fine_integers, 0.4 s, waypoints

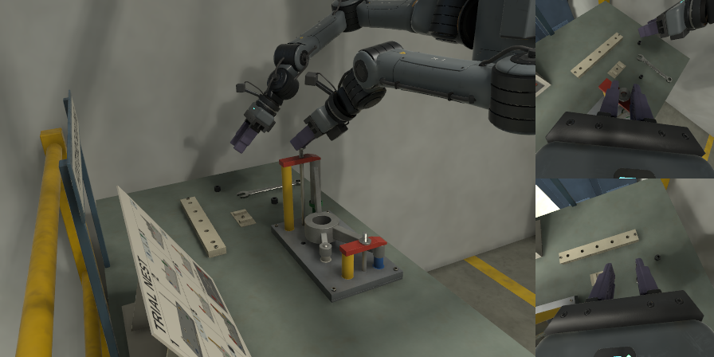R 571 -458 177, 67 -9 -74, -13 -99 0, 38. L 492 -216 245, 38 -65 -66, -86 -51 0, 23. Camera 919 677 587, -32 -86 -40, -92 38 -6
57126,-45790,17748,28810,-1789,11115,3846,49201,-21568,24483,22033,-12638,9999,2314

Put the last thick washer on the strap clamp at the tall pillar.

57136,-45791,17831,28812,-1788,11114,3846,49200,-21568,24283,21959,-12613,10109,0
